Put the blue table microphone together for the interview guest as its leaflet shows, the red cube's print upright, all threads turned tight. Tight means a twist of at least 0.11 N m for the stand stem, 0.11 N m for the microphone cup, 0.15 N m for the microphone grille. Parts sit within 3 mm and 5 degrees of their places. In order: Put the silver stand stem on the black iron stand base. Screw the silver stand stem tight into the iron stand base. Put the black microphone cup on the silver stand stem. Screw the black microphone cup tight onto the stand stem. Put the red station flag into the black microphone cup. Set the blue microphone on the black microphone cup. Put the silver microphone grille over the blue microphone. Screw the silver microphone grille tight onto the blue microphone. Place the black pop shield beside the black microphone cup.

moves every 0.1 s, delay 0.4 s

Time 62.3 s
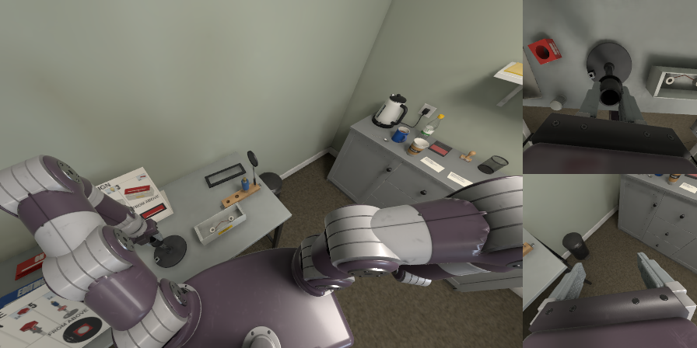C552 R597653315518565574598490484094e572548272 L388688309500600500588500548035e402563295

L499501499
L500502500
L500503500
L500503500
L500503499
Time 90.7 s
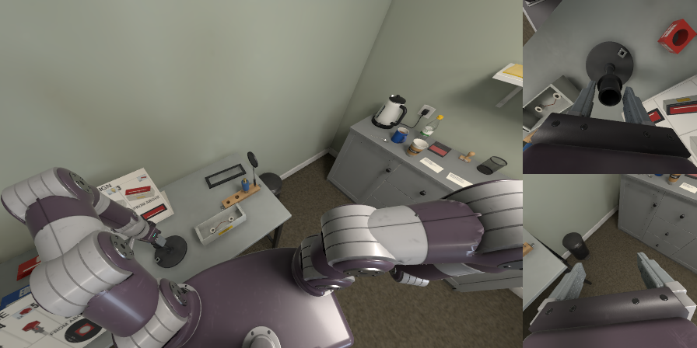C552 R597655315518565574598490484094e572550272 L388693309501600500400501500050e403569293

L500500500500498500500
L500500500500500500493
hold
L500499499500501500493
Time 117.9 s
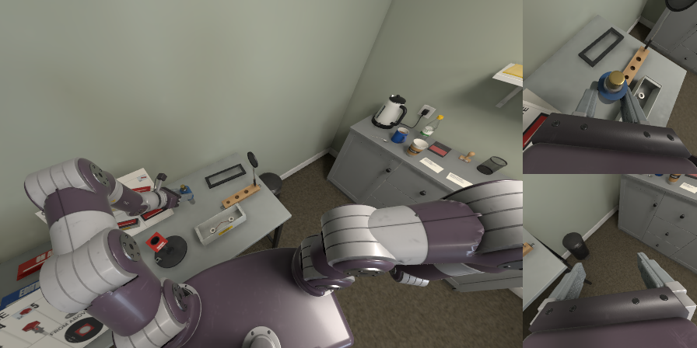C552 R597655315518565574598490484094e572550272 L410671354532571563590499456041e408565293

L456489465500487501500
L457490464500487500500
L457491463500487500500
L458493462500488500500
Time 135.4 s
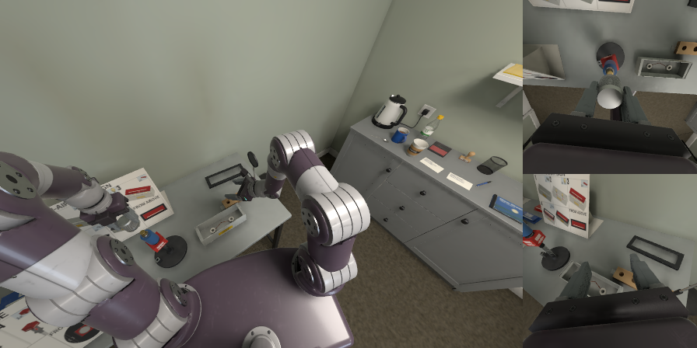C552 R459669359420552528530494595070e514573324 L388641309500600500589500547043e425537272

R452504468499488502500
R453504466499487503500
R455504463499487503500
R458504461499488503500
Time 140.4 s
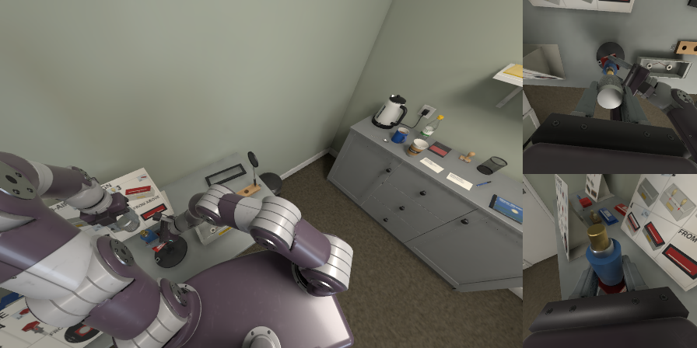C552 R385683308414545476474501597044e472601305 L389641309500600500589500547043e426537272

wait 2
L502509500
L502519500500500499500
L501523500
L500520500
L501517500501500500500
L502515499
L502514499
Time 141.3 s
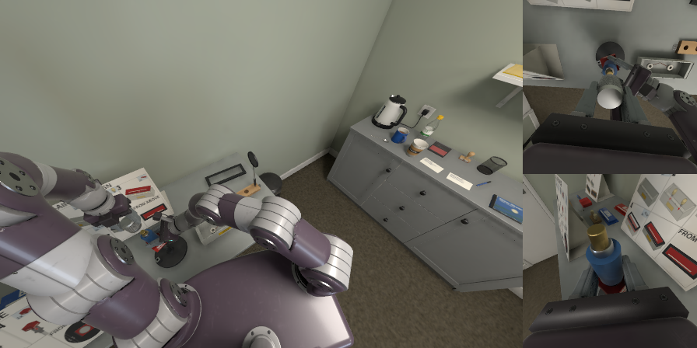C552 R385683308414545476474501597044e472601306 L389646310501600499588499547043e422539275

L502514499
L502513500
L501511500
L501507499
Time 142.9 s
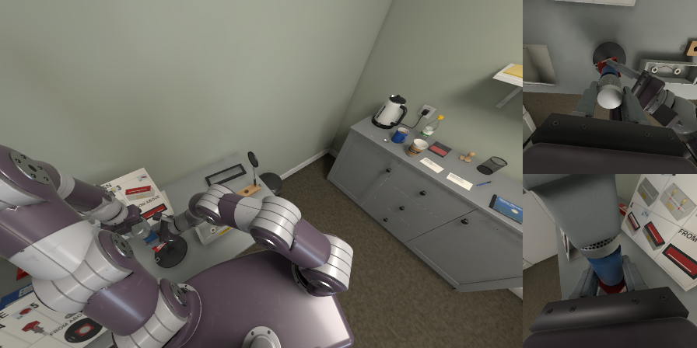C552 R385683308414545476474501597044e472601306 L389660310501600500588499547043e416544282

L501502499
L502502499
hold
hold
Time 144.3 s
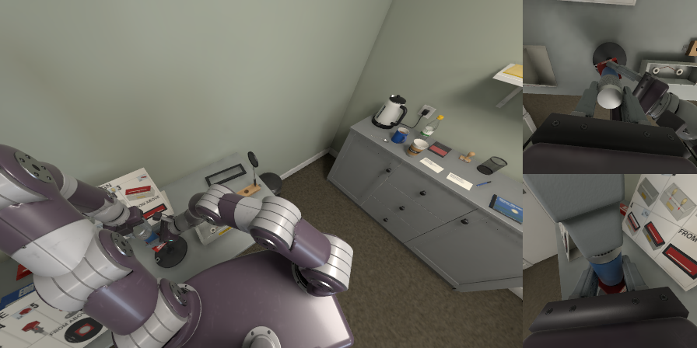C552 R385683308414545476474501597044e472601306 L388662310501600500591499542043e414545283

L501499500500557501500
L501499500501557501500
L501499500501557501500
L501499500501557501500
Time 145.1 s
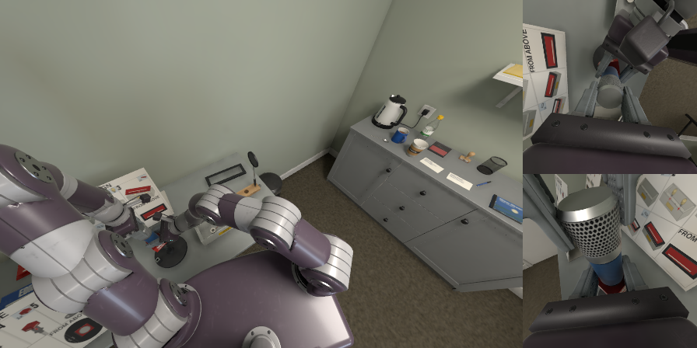C552 R385683308414545476474501597044e472601306 L389663310501600500539499408043e414545283

L501499500501556500500
L501500500501557500500
L501500500501557500500
L501500500501557501500
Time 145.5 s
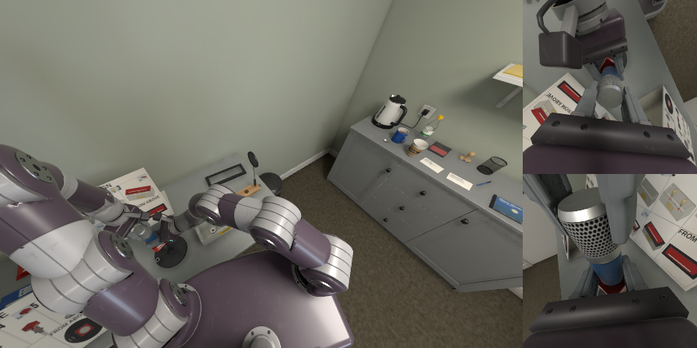C552 R385683308414545476474501597044e472601305 L389663310501600499459500409043e414545283

L501500500501557500500
L501500500501557500500
L501500500501556500500
L502500500501556501500
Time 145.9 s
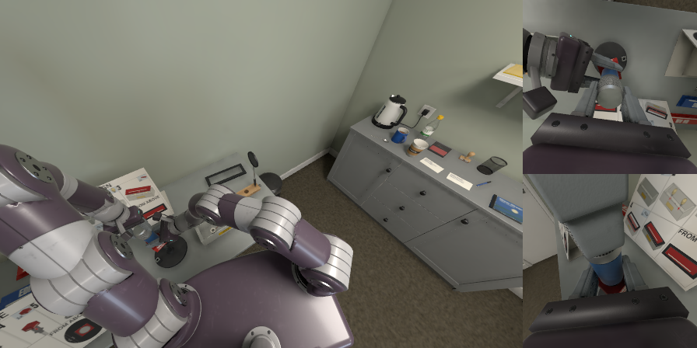C552 R385683308414545476474501597044e472601305 L388663310501600499405501468043e414545283

L502500500501557501500
L501500500501557501500
L501500500501557500500
L501500500501557501500
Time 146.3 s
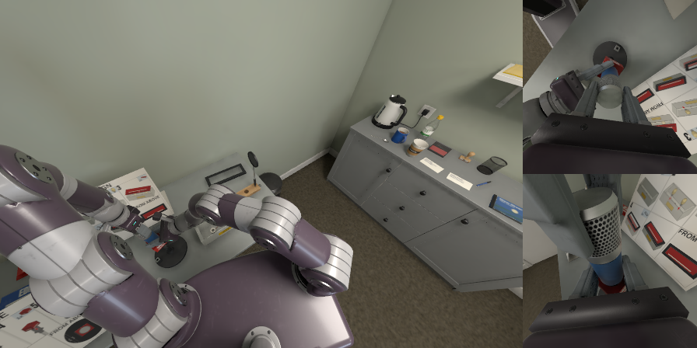C552 R385683308414545476474501597044e472601305 L388663310501600500412501548043e414546283

L501500500501557501500
L501500500501556501500
L501500500501553501500
L501500500501534501500
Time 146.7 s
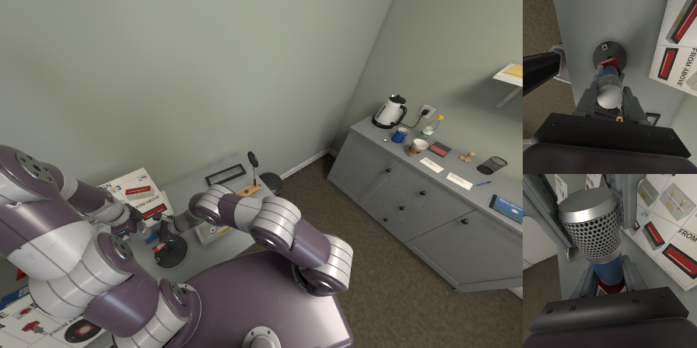C552 R385683308414545476474501597044e472601305 L388663310502600500476501597043e414546283

L501500500501513500500
hold
hold
L501500500501500500514
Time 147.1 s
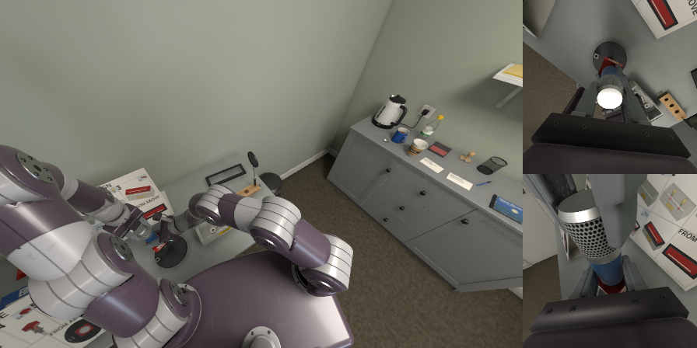C552 R385683308414545476474501597044e472601305 L388663310501600499550500586043e414546283

hold
hold
hold
L502498499500495500500
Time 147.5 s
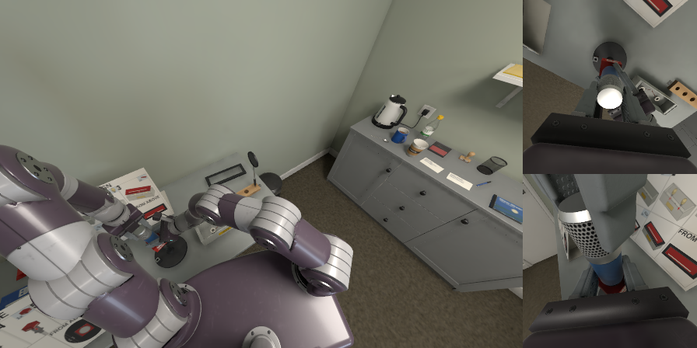C552 R385683308414545476474501597044e472601305 L388663310501600499555500584043e414546283

L502499499500476500500
L502499499500456500500
L501499499500445500500
L501499499500443500500
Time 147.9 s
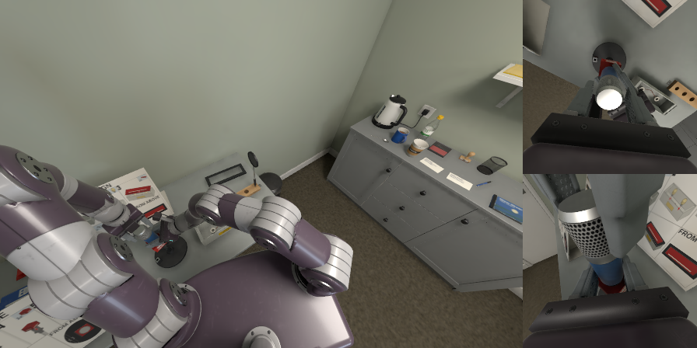C552 R385683308414545476474501597044e472601305 L388663310501600500554499584057e414546283

L501499499500443500500
L502499500500442500500
L501499500500442500500
L501499500500443499500
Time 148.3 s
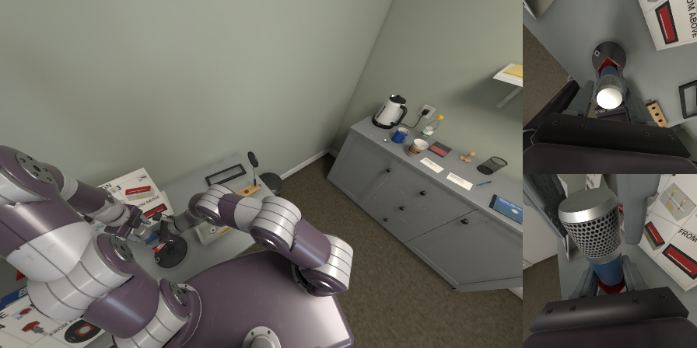C552 R385683308414545476474501597044e472601305 L388663310501600500494500600057e414546283

L501499499500443499500
L502499499500442499500
L502499499500442500500
L502499499500443500500
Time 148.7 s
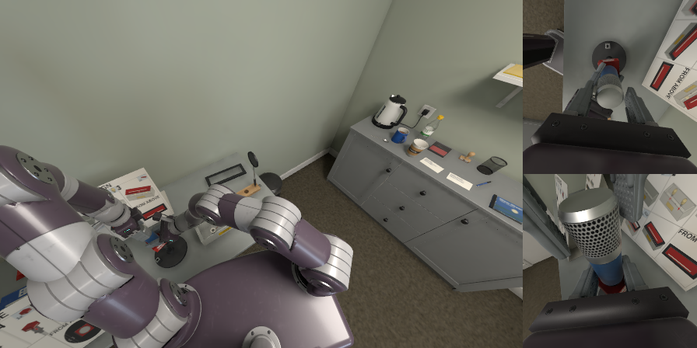C552 R385683308414545476474501597044e472601305 L388663310501600500422500563057e414546283

L501499499500443500500
L501499499500442499500
L501499499500442499500
L501499499500443499500
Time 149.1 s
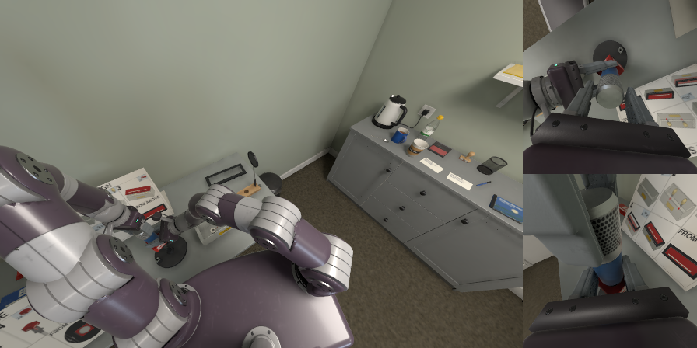C552 R385683308414545476474501597044e472601305 L389663310501600501401501484057e415546283

L502499500500443500500
L502499500500442500500
L501498499500443500500
L501498499500443500500
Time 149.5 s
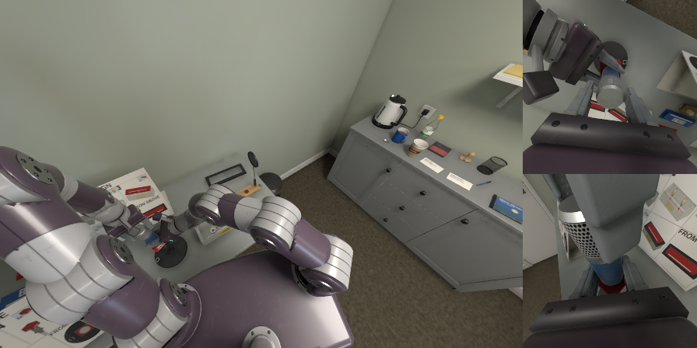C552 R385683308414545476474501597044e472601305 L388663310501600500446501416057e414546283

L501499499500442500500
L502499499500442500500
L501499499501443500500
L501499500501443500500
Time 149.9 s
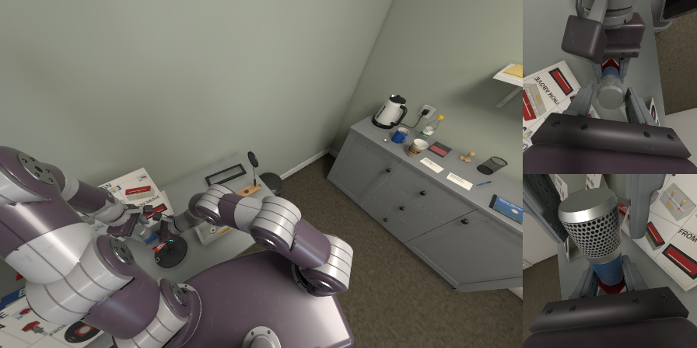C552 R385683308414545476474501597044e472601305 L388663310501600500525500403057e415546283

L501499500500442499500
L502499499500443499500
L502499499500443500500
L501499499500446500500
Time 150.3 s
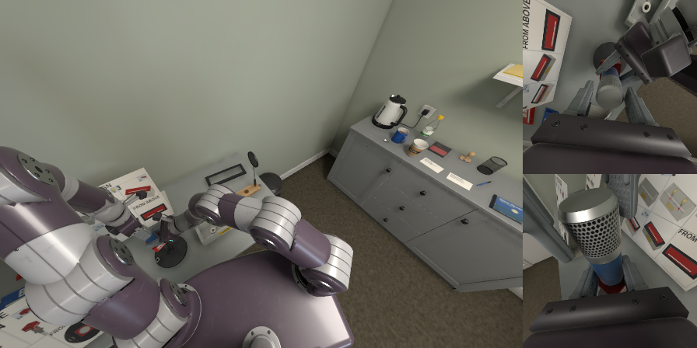C552 R385683308414545476474501597044e472601305 L388663310501600500589500454057e415546282

L501499500500466500500
L501499500500487500500
hold
L502499499500500500460
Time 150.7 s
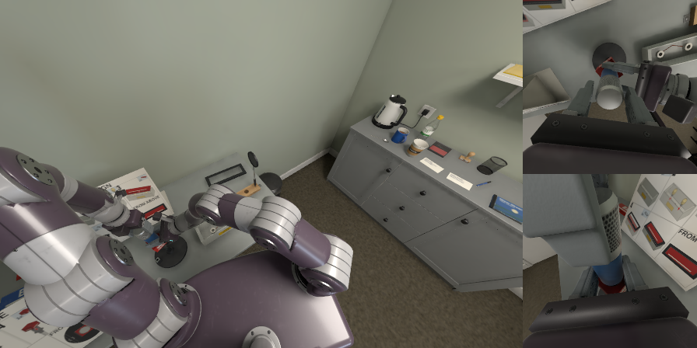C552 R385683308414545476474501597044e472601305 L389663310501600500594499535057e415546282

L502499499500500501460
L501499499500500501460
L501499499500501500490
L501499499500504500490
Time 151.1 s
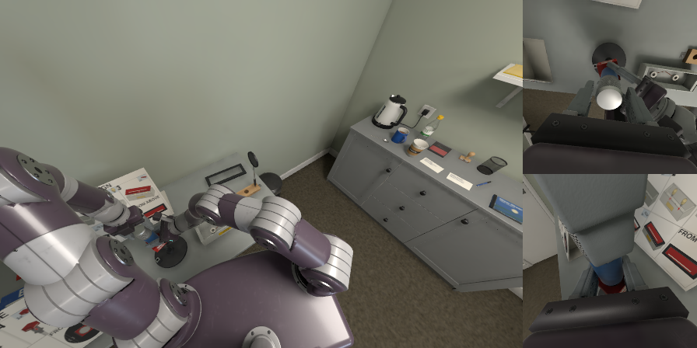C552 R385683308414545476474501597044e472601305 L388663310501600501584499553057e415546282

L501499499500523500490
L501499499500544501500
L501499499500555501500
L501499499500558501500
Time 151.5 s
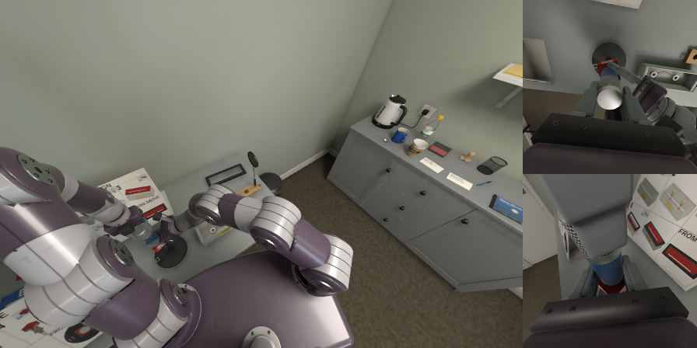C552 R385683308414545476474501597044e472601305 L388663310501600501585499553043e415546282

L501499499500558501500
L500499499501558501500
L500499500501558501500
L500499500501557502500
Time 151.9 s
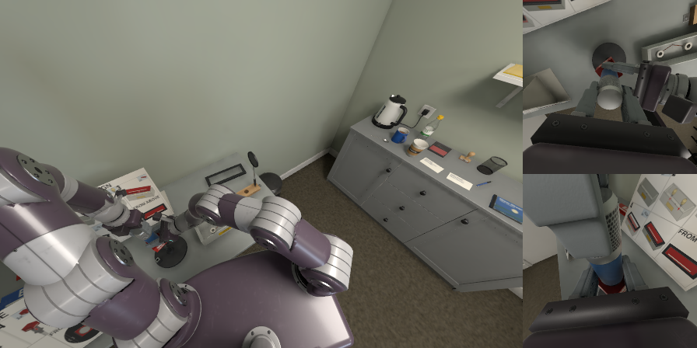C552 R385683308414545476474501597044e472601305 L389663310502600500600498493043e415546283

L501499500501557502500
L500499500501558501500
L500499501502558501500
L500499501502557501500
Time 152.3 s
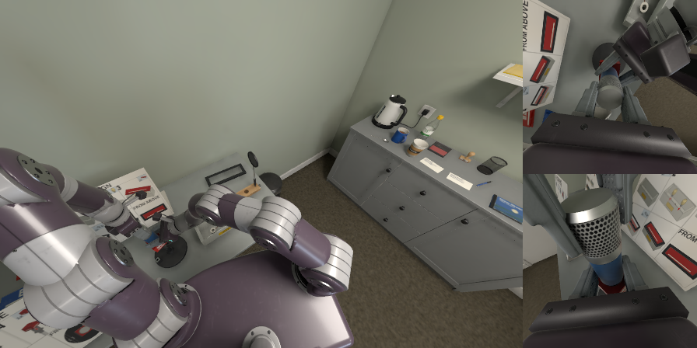C552 R385683308414545476474501597044e472601305 L389663310502600499561498421043e415546283

L501499501502557501500
L501499501502557501500
L501499501502558500500
L501499501501558500500
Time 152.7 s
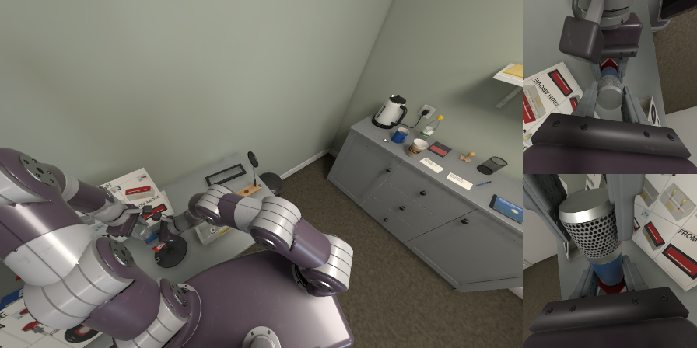C552 R385683308414545476474501597044e472601305 L389663309502600499483499402043e415547283

L501499501501557500500
L501499501501557500500
L502499500501557500500
L502499500501558500500
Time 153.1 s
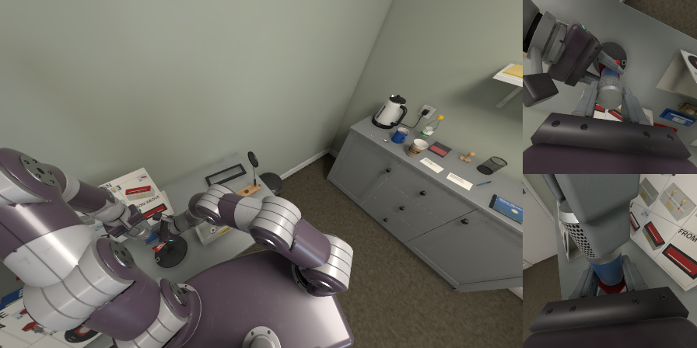C552 R385683309414545476474501597044e472601306 L388663310501600499415501447043e415547283

L502499500501558500500
L501499500501557500500
L501499500501557500500
L502499500501558500500
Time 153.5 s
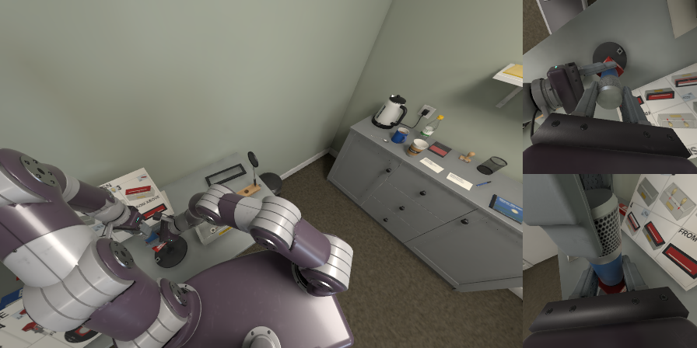C552 R386683308414545476474502597044e472601306 L388663309501600499404501527043e415547283

L502499500501558500500
L502499500501557500500
L502499500501557500500
L502499500501554501500
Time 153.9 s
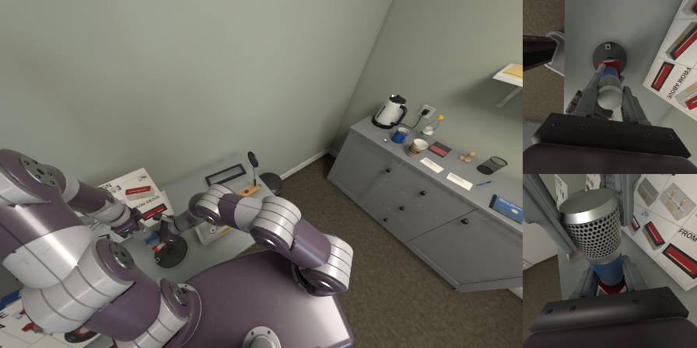C552 R385683308414545476474501597044e472601305 L388663310501600500455501589043e415547282

L502499500501535500500
hold
hold
hold
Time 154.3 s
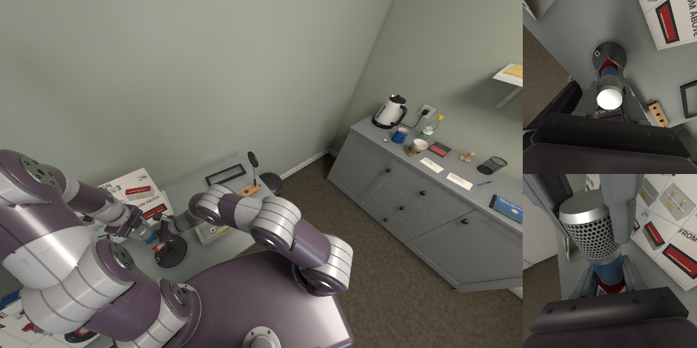C552 R386683308414545476474501597044e472601305 L388663310501600500536500593043e415547282

L501499500501500500515
hold
hold
hold
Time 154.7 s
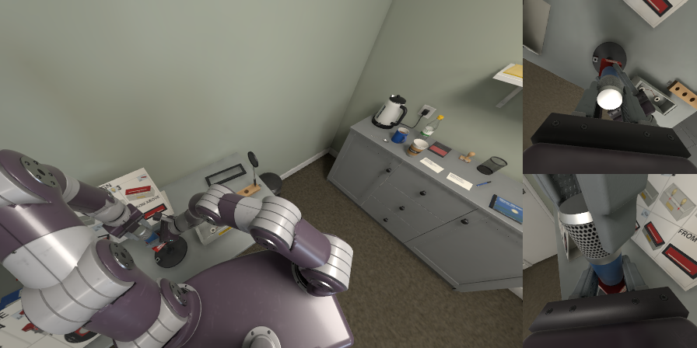C552 R386683308414545476474501597044e472601305 L388663310501600500554500584043e415547282

L502499499500487500500
L502499499500465500500
L502499499500449500500
L501499499500443500500
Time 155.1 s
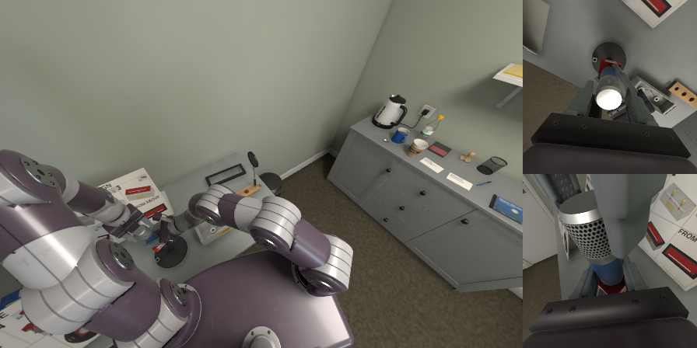C552 R385683308414545476474501597044e472601305 L388663310501600500554499584058e415547282

L501499499500443500500
L501499499500443500500
L501499499500443500500
L501499500500442499500
